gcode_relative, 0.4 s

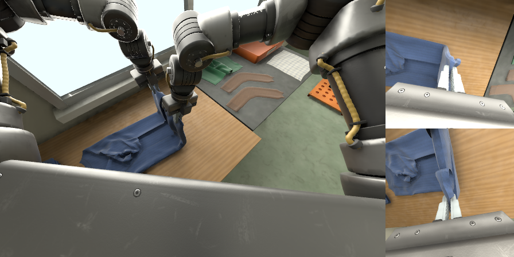R 391 95 197, -9 18 -98, 65 -73 -20, 6. L 535 218 203, 14 0 -99, 65 -75 9, 7. Base. Head 6 60. Camera 116 7 617, 49 5 -87, 10 -99 0

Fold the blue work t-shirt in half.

T1 G91 G1 X-0.6 Y0.0 Z0.5 A0.0 B0.0 C0.0 S5.8
T2 G91 G1 X-0.6 Y0.5 Z0.5 A-0.1 B-0.2 C0.1 S6.9
